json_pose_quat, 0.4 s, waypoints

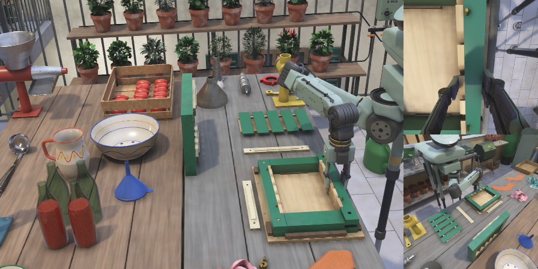R 436 164 923, 0 0 -100, -100 1 0, 39. Base. Camera 866 1417 1848, 0 -87 -50, -100 3 -5
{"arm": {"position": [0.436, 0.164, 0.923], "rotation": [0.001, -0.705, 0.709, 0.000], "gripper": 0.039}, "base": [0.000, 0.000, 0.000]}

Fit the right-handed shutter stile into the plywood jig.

{"arm": {"position": [0.436, 0.164, 0.913], "rotation": [0.002, -0.705, 0.709, 0.000], "gripper": 0.031}}
